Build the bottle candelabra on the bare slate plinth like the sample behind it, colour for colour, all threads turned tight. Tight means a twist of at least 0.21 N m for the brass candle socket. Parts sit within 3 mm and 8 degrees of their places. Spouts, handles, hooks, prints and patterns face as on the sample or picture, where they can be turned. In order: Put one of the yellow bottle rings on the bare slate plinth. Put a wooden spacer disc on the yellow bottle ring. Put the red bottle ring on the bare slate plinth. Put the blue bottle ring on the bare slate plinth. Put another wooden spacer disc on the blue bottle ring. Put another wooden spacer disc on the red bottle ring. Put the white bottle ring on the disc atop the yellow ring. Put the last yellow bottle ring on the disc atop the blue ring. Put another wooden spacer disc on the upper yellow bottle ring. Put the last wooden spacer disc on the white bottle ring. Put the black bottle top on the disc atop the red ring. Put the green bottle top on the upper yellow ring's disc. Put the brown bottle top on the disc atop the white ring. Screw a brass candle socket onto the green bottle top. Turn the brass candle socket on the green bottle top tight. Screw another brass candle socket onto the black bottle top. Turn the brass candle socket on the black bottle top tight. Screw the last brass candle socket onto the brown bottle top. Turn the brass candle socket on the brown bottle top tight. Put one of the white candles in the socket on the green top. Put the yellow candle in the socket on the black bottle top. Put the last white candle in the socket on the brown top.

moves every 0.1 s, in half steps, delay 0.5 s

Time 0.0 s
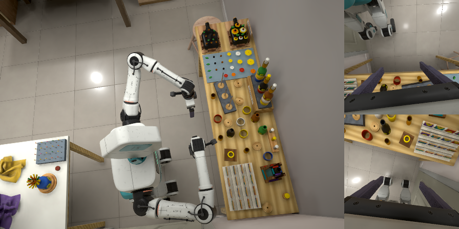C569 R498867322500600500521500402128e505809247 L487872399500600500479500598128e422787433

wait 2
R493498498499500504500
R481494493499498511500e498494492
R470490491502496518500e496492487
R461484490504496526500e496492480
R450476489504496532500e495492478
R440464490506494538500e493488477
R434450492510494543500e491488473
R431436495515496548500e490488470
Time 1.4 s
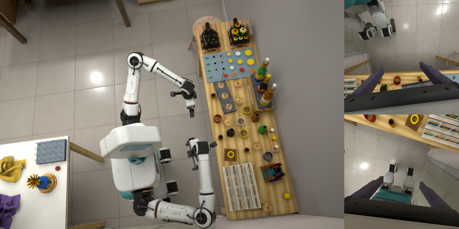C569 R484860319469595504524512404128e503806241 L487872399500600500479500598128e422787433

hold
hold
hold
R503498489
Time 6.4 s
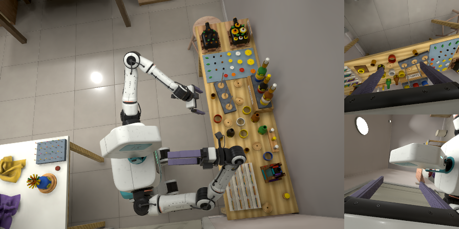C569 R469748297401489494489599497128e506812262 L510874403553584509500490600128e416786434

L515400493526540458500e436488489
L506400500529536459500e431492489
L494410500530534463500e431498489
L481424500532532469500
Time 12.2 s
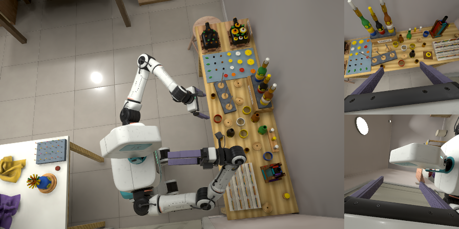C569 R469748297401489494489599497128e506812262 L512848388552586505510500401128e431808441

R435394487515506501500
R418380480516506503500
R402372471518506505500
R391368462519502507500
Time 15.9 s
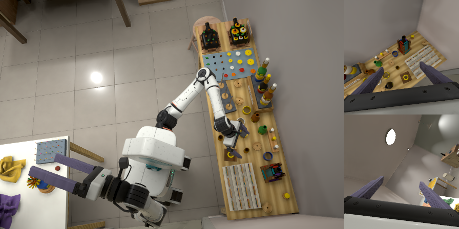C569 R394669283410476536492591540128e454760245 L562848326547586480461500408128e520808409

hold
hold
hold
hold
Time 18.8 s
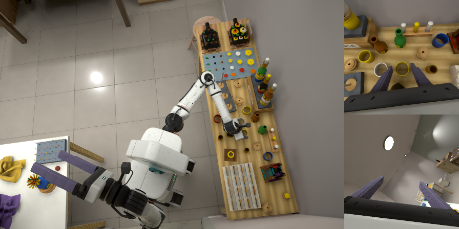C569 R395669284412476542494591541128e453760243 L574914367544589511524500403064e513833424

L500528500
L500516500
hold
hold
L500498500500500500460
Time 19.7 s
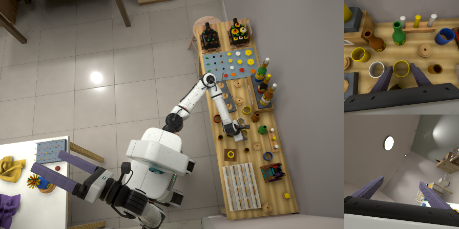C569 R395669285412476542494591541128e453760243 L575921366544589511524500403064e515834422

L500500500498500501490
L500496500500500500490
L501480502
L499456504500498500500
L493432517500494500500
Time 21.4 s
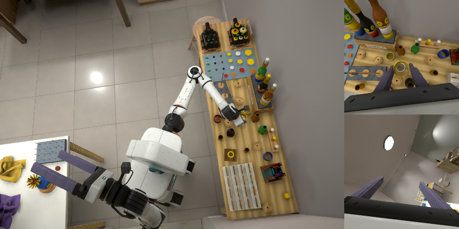C569 R395669285412476542494591541128e453760243 L568882384542589518542499409054e497832432

L470496575502490499500e442522510
L481510550502494499500e452506507
L491520524502496499500e468496504
L498514507e482498504
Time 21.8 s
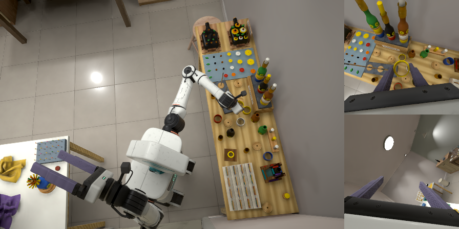C569 R395669285412476542494591541128e452760244 L561866399539589524553499415054e490836435

Re502500499 Le496498501
L500500500
hold
hold
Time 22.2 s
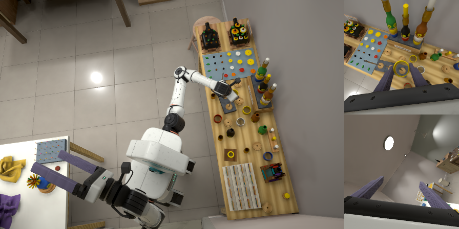C569 R395669285412476542494591541128e453760244 L555865415537589526559500419054e476840437

hold
L499518498501500502500
L499542498
L500566500
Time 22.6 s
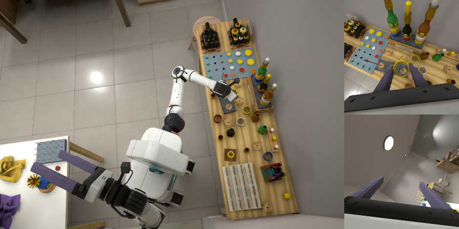C569 R395669285412476542494591541128e453760244 L554866415537589527560500420054e476840437

L500584500
L498594501e466508500
L497596499e473506500
L499596498e485504499
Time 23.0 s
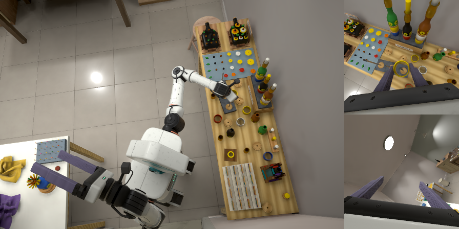C569 R395669284412476542494591541128e453760244 L554871415536589527560501420054e474840438

L500596500
L500588500
L500576500
L499550498
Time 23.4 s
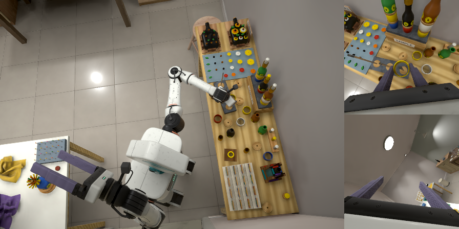C569 R395669285412476542494591541128e453760244 L554891415536589528560501420054e468840438

L500528500
L500518500
L500516500
L500510500
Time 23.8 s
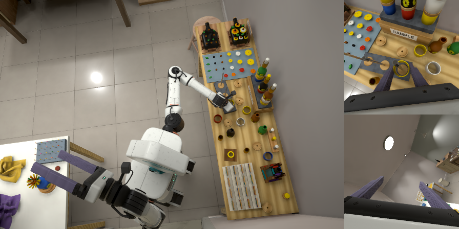C569 R395669285412476542494591541128e453760244 L554910415536589527560501420054e468839438

hold
hold
L497504499498500501513
hold
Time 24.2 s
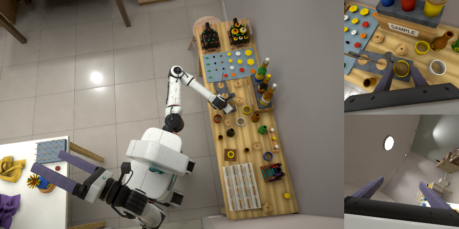C569 R395669285412476542494591541128e453760244 L554915415536589527560500420054e469838438

hold
hold
hold
hold
L500496500
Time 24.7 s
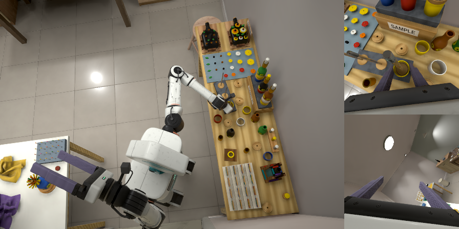C569 R395669284412476542494591541128e453760243 L554915415536589527560500420054e469838438

L497480499e493510498
L493462492500502500500
L479448473497506505500
L466442452495510510500
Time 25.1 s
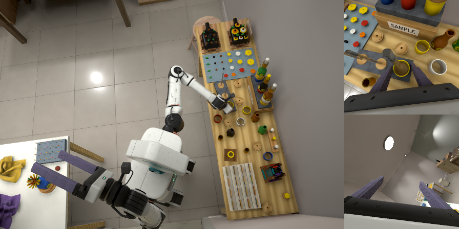C569 R395669285412476542494591541128e453760244 L554916415536589527560500420067e469838438

L472446427493514511500
L487458408494516513500
L510474396495518510500
L527488395499518503500
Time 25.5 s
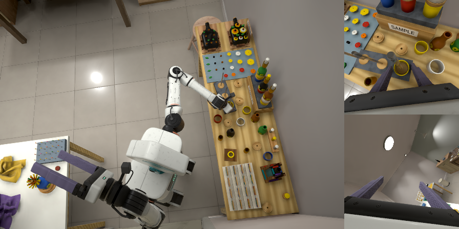C569 R395669285412476542494591541128e453760244 L553910414536590526559500419067e467840438

L536496396501520497500
L540500395501522496500
L542500396502522493500
L542498396503522489500
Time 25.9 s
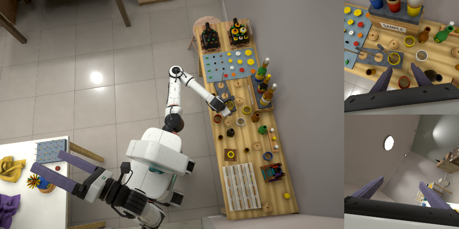C569 R395669285412476542494591541128e453760244 L548899397531593518550501413067e478837437

L541498394502524487500e595476438
L541498394502524487500e590474433
L542498396501524489500
L541500394500526494500
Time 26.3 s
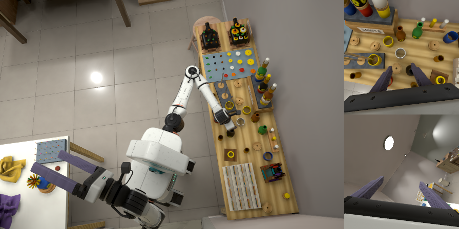C569 R395669285412476542494591541128e453760244 L556898374535593514536501407067e503832430

L540498395499526496500
L537500393499526498500
L539500393499526498500e549492423
L539500393497526499500e541490424
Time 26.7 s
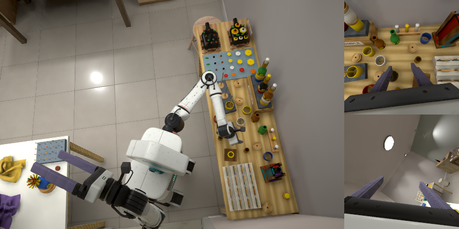C569 R395669285412476542494591541128e453760244 L565898351545589510519501402067e523827415

L540500395497524499500e535494426
L538502395499524498500e530498425
L538506395499524498500
L538508395497524499500
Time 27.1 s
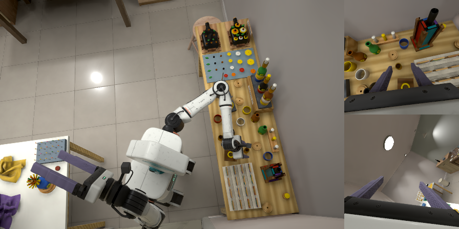C569 R395669285412476542494591541128e453760244 L574898327548588501500501400067e535826398

L538512395497524497500
L538516397499522496500
L538520397499520498500
L538522397497520499500
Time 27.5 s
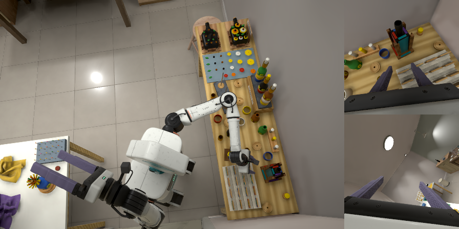C569 R395669285412476542494591541128e452760244 L581898307548587493484501401067e541825385

L539524399497520497500
L538524402499518496500
L533524414499514498500
L527526433497510499500
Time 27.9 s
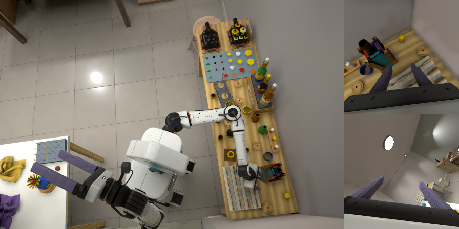C569 R395669285412476542494591541128e452760244 L590902281547587484466501406067e545829362

L519534460497508499500
L510536484
L506524498499502498500
hold
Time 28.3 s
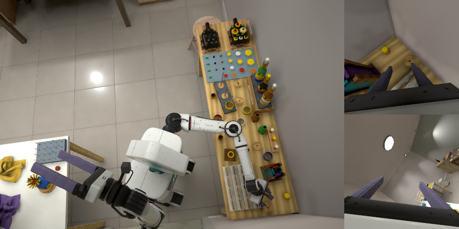C569 R395669285412476542494591541128e452760244 L598907259544587477453501412067e543835342

hold
hold
hold
L500500500
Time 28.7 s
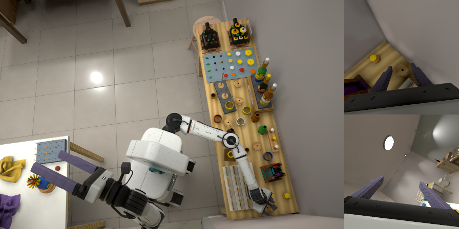C569 R395669285412476542494591541128e452760244 L600914251543586474449500414067e541840335

L498506501
L496516501
L498526501499500498500
L500534500
L498534501
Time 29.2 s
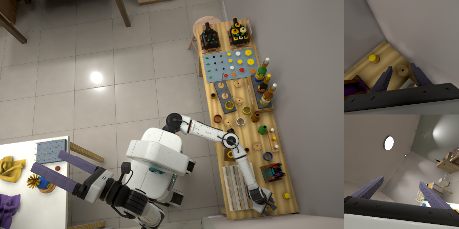C569 R395669285412476542494591541128e452760244 L601914251544586474449500414067e541840335

L500526500
L500514500
L500508500
L500502500
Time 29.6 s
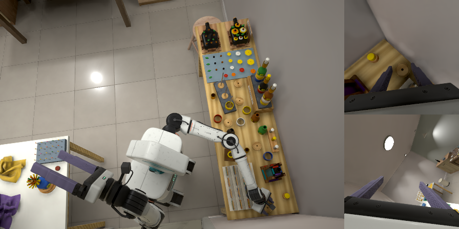C569 R395669285412476542494591541128e452760244 L600918251544586474449500414067e541842336

hold
L500500500500500500460
L500500500500500500460
L500500500500500500460
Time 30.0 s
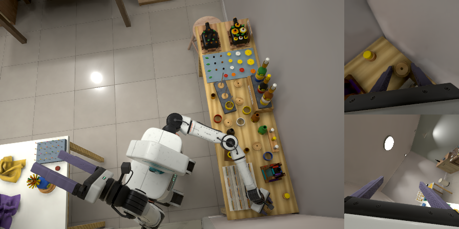C569 R395669285412476542494591541128e452760244 L600923251545586474449500414067e540845335

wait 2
L500500500500500500490
L500488500500500500490e501486504
L500468500500500500490
L497448511500496500500
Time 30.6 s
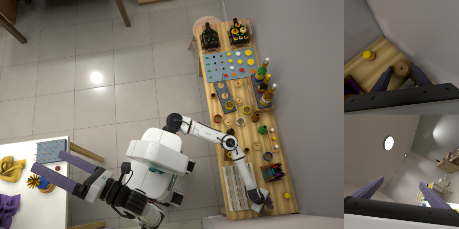C569 R395669285412476542494591541128e452760244 L600923251544586474448500414056e540845335

L492434528501492502500
L487432550501488502500
L482442573500484500500
L478452587500482500500
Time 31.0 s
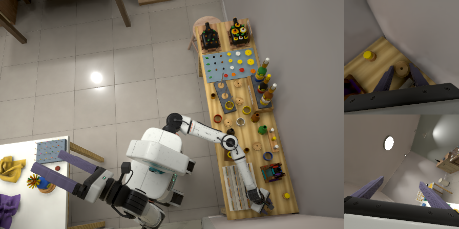C569 R395669285412476542494591541128e453760244 L600921251545586474448500414055e540844335

L476454594501482502500
L474454595501480502500
L474454595501478502500e497464575
L476454594503478501500e492464572
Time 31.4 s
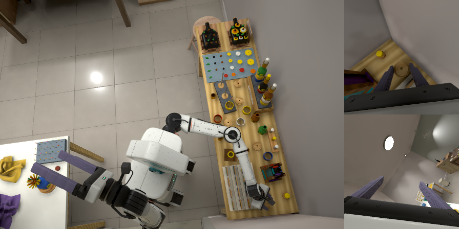C569 R395669284412476542494591541128e453760244 L598906261547585477456500410055e544833347

L476454594503476501500e488466567
L474454595501474502500
L474454595501474502500
L474452597503474501500
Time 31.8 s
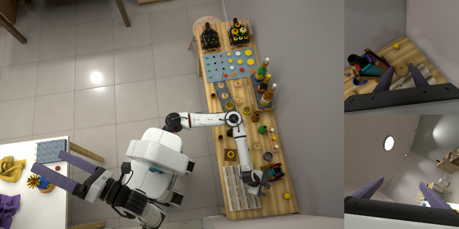C569 R395669285412476542494591541128e453760244 L592896282550585484470499405055e545826365

L474452597503474501500
L474454595501474502500
L474454595501474502500
L474454597503472501500e466482557
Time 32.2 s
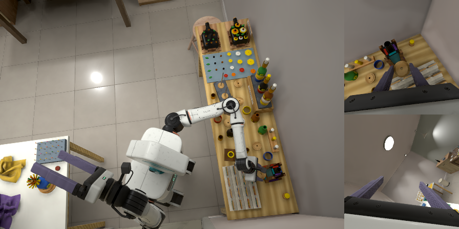C569 R395669284412476542494591541128e453760244 L587887299551585491485499401055e543821377

L473458597503472501500e463486556
L471464600503472501500e460496559
L472472602501472502500e456506560
L472480603501474502500e453514562
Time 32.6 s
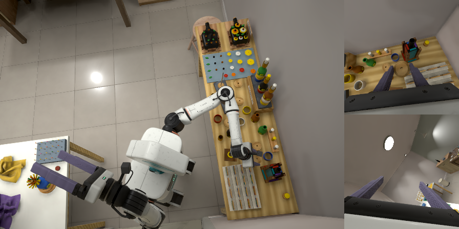C569 R395669285412476542494591541128e453760244 L582877320552586501504499400055e537817392

L471488604502474499500e449522563
L469494605502474499500e445524558
L469498605501474502500
L469500605501476502500
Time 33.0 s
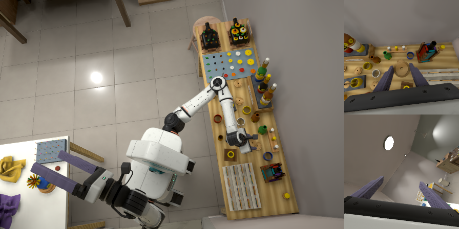C569 R395669284412476542494591541128e452760244 L575867344550586513526499404055e526816409

L471500604502478499500
L471500604503478501500
L471500604501478502500
L470500602500480500500
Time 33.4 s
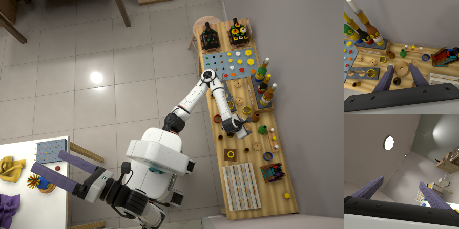C569 R395669285412476542494591541128e453760244 L569866364547585521542499409055e517819419

L468500603502482499500
L470500596502484499500e435546515
L475500586502486499500e442536510
L482506562503490501500e452512509
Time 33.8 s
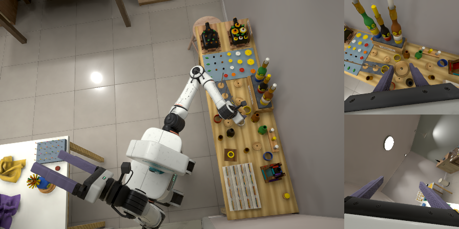C569 R395669285412476542494591541128e453760244 L562866390542586529558500419055e498831432

L490518535501494502500e463498508
L496518514e480494502
hold
L500502500
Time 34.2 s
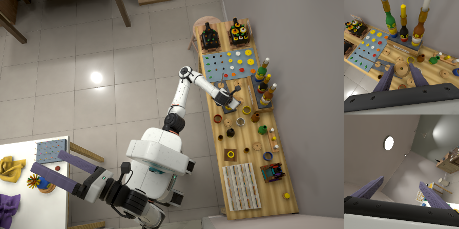C569 R395669285412476542494591541128e453760244 L556866408539586534567499425055e486839436

hold
hold
L499510498
L499520498
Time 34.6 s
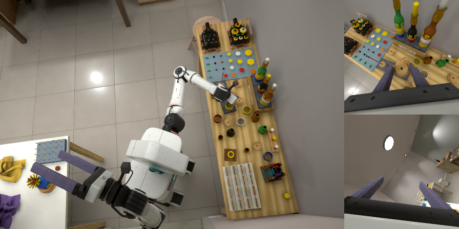C569 R395669285412476542494591541128e453760243 L554869416537586536570500428055e478840437

L500524500
L500526500499500498500
L500526500
L499522498
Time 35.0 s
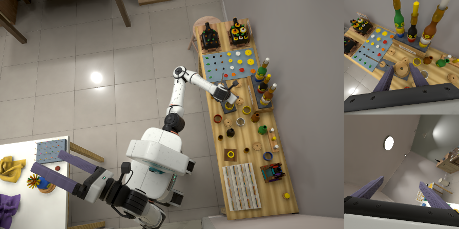C569 R395669285412476542494591541128e453760243 L554869415537586536569500428055e477840437

L500514500
hold
L500500500
hold
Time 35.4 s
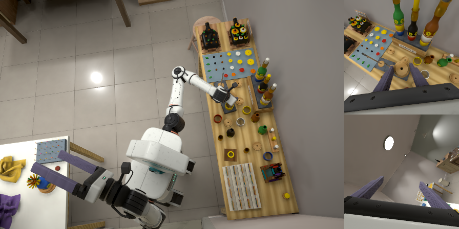C569 R395669285412476542494591541128e453760243 L554875415537586536569500428055e474840437

L500502500
L500516500
L500536500
L500562500e489504497
Re494500502 L500580500e485504500
L499588498e487500500
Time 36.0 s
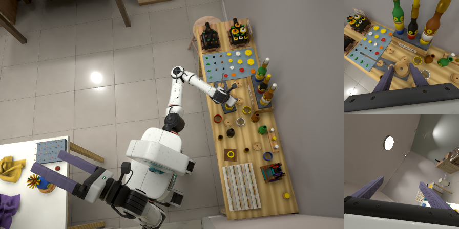C569 R395669285412476542494591541128e453760243 L554877415537586536569500428055e474840437

L497588499500500500500e492494502
L500572500e502498499
L500552500
L500534500
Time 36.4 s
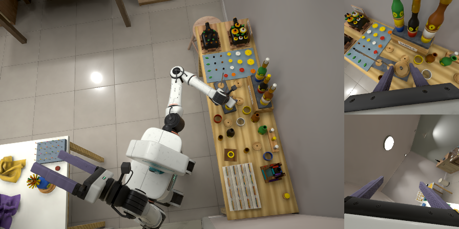C569 R395669285412476542494591541128e453760243 L554885415537586536570500428055e472841438

L498524501
L500516500
L499514498
L499508498
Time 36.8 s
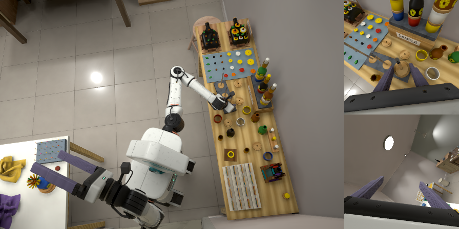C569 R395669285412476542494591541128e453760243 L554904415537586536570500428055e471840438

hold
hold
hold
L500506500498500501514
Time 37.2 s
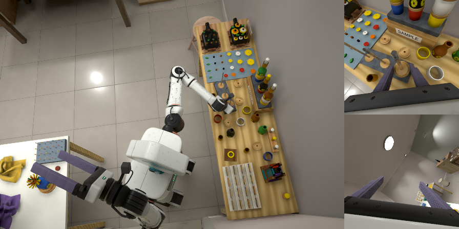C569 R395669285412476542494591541128e453760243 L554909415537586536570500428055e472839438

hold
hold
L500502500500500500500
L499496498
L499482498
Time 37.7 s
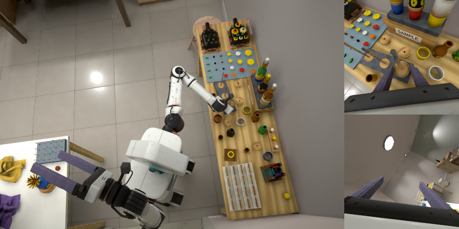C569 R395669284412476542494591541128e453760243 L554909415537585536570500428055e472839438

L500464500500502500500
L500440500499506503500
L502422499497510503500
L501412497496514506500e489514499
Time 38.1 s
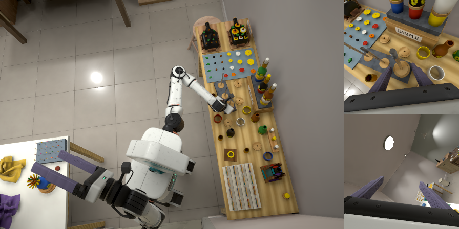C569 R395669284412476542494591541128e453760243 L554910415537586536570500428069e472839438

L499410496496518508500e501516497
L499408498494518508500
L501410497494518508500
L501414496496516506500
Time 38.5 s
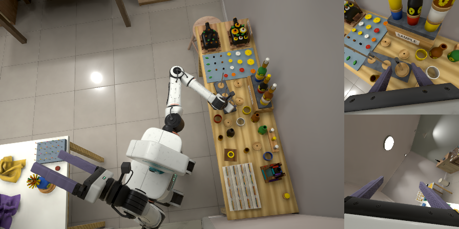C569 R395669285412476542494591541128e453760243 L554898415538586533567500425069e469840438

L499420498497514505500
L500440500499510504500
L502462499499506503500e511482503
L502482499e503482501
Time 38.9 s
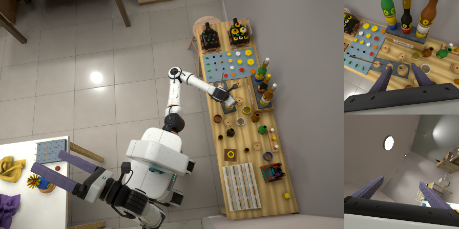C569 R395669285412476542494591541128e453760243 L554878414537590524556500417069e471842438

L500494500
hold
hold
B500500504
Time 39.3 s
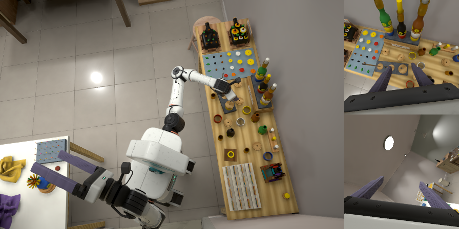C569 R395669284412476542494591541128e453760244 L554864414536591520549500413069e475839438

B502500516
B505500533
L499502503 B507500549
B509501560
